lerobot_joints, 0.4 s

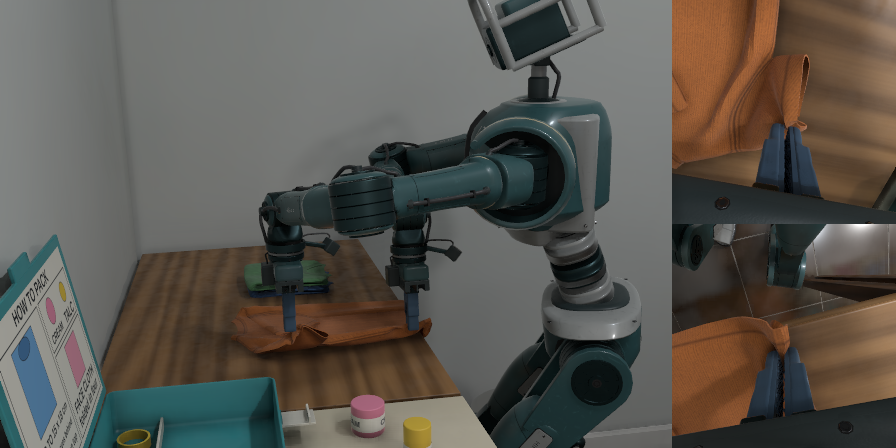R joints 79 -4 -102 106 -103 77 -92, 245 115 30, -5 10 -99, -41 90 11, 4. L joints 92 55 -104 106 87 -80 76, 438 265 71, -2 4 -100, -42 91 5, 3. Torso joints 366. Base. Camera -26 1484 579, 28 -93 -24, -96 -28 -3
{"right_j1.pos": 79.1, "right_j2.pos": -4.1, "right_j3.pos": -101.6, "right_j4.pos": 106.3, "right_j5.pos": -102.7, "right_j6.pos": 76.5, "right_j7.pos": -92.5, "right_grip.pos": 4, "left_j1.pos": 92.2, "left_j2.pos": 55.1, "left_j3.pos": -104.3, "left_j4.pos": 106.4, "left_j5.pos": 86.9, "left_j6.pos": -80.4, "left_j7.pos": 76.3, "left_grip.pos": 3, "t1.pos": 365.6, "forward.pos": 0.0, "left.pos": 0.0, "turn_left.pos": 0.0}

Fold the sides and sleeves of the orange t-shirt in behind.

{"right_j1.pos": 78.4, "right_j2.pos": 0.4, "right_j3.pos": -100.5, "right_j4.pos": 109.2, "right_j5.pos": -103.1, "right_j6.pos": 73.6, "right_j7.pos": -94.3, "right_grip.pos": 0, "left_j1.pos": 93.8, "left_j2.pos": 49.7, "left_j3.pos": -103.2, "left_j4.pos": 103.8, "left_j5.pos": 88.7, "left_j6.pos": -84.7, "left_j7.pos": 78.7, "left_grip.pos": 5, "t1.pos": 365.6, "forward.pos": -0.1, "left.pos": 0.0, "turn_left.pos": 0.0}
